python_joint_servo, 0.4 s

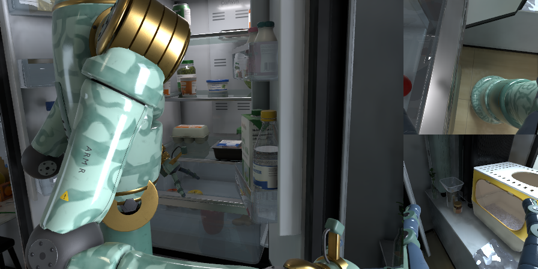R joints -30 0 41 113 105 -46 -4, 262 -318 287, 99 15 -7, 16 -98 12, 83, tips 0 -50 96, 0 49 97. L joints -40 5 19 135 51 -67 34, 206 172 231, 54 -45 -71, -66 -75 -2, 83, tips 0 60 90, 0 -60 90. Torso joints 739. Camera -85 -578 535, 39 90 -20, 91 -41 -4
right.servo_j([-0.532, -0.002, 0.723, 1.971, 1.830, -0.811, -0.077])
right.gripper.move(0.083)
right.move_thumb(0.000, -0.050, 0.096)
right.move_index(0.000, 0.049, 0.097)
left.servo_j([-0.705, 0.093, 0.324, 2.350, 0.895, -1.178, 0.593])
left.gripper.move(0.083)
left.move_thumb(0.000, 0.060, 0.090)
left.move_index(0.000, -0.060, 0.090)
torso.move(0.739)

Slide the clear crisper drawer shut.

right.servo_j([-0.531, -0.003, 0.722, 1.967, 1.832, -0.813, -0.081])
left.servo_j([-0.845, -0.036, 0.169, 2.324, 0.745, -1.052, 0.462])
torso.move(0.740)
